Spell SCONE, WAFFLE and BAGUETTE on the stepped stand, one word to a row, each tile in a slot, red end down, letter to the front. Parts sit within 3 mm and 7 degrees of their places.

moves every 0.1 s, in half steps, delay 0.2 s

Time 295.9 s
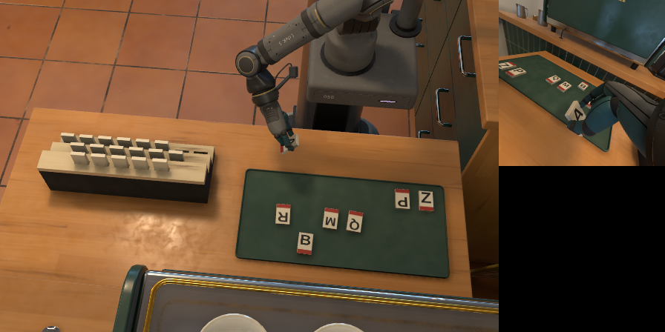C560 R530806445544590494499494400018t513519604i513560605m506538552e567720481

R389498527481574468500e432526496
R389500525477574473500t501517496i502483496
R391502523473574475500t501520495i502481495
R392504521471574479500t502522493i503479493
R396508519470574481500t503523493i504477493
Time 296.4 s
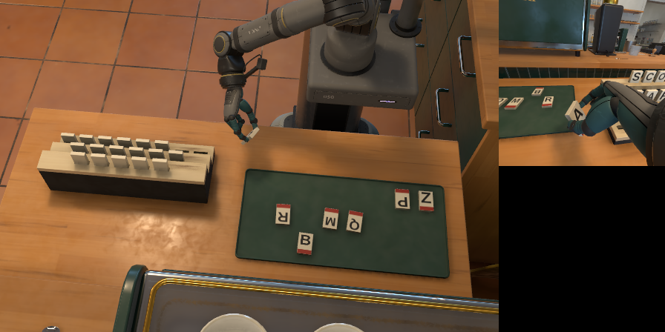C560 R503804451552571453439491421017t512519604i513560605m506538552e551726479

R398510512466574485500t503524493i504476492
R402516508464574489500t502523493i502477492e466528495
R404522502464574493500e472532489
R416530498468570497500t503522493i502479493e476538483
R430536494472558501500t503520494i504481494
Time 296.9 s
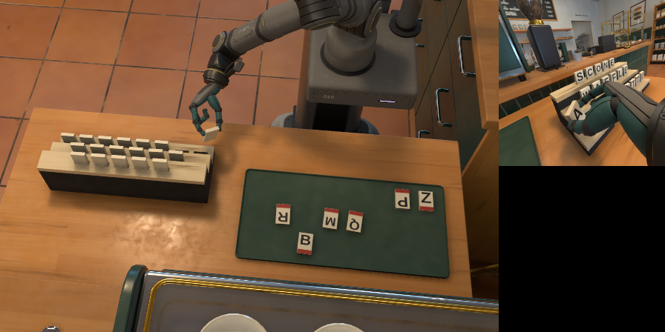C560 R479805453523549416406489468017t512519604i514560605m506538552e540731480

R452538491480542502500t502518495i503482495
R470536493490524502500i501483495
R486528492496512500500t502518495i501482495
Rt502513497i501488497
Rt502508499i501493499
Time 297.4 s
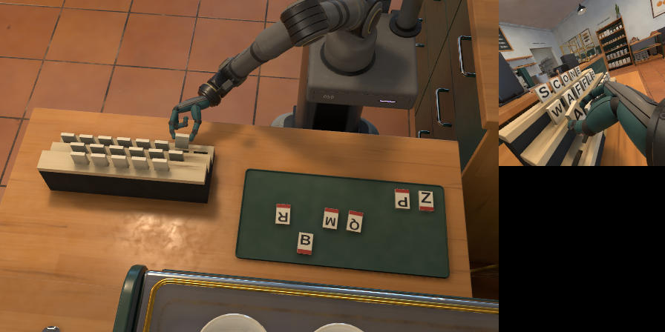C560 R463812452488531406401488509017t512519604i513560605m506538552e535739477

Rt501507499
Rt501508498i501492498
Ri501491498
hold
Rt500511498i501489498
Rt500513497i501488497
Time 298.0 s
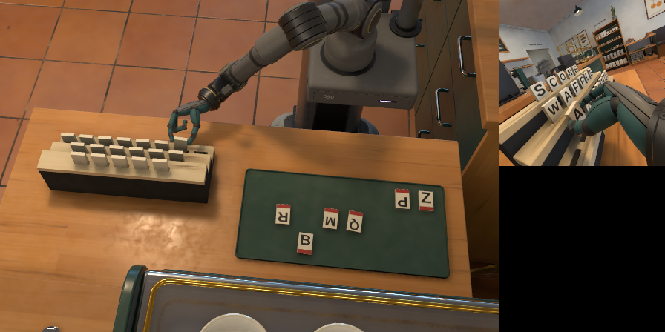C560 R462814452486530406401488511018t513518604i513560605m506538552e534741476

Rt501514497i502487497
hold
hold
R502500500500500502500i501487497
R502502500502502502500
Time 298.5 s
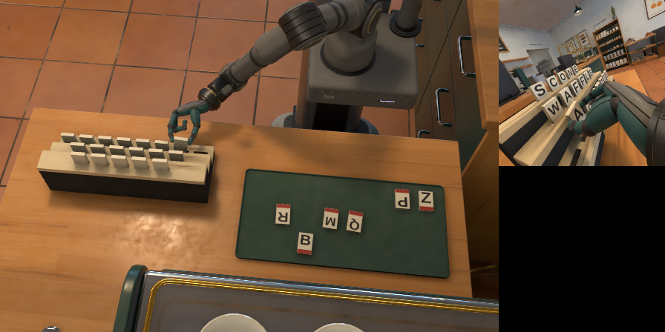C560 R462814452486530406401488511018t512518604i513560605m506538552e534741476

R502504500502502504500
R502504498
R502506498
R502506498
R502508500
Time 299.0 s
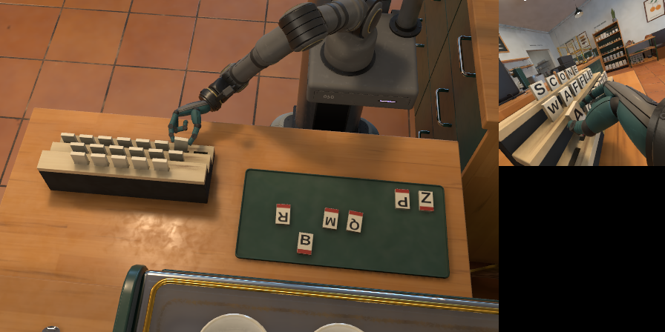C560 R462815452485531406402486511018t512519604i513560605m506538552e534741476

R504508500
R502508500
R502508498500500496500
R498508500500500492500
R496510500500500486500
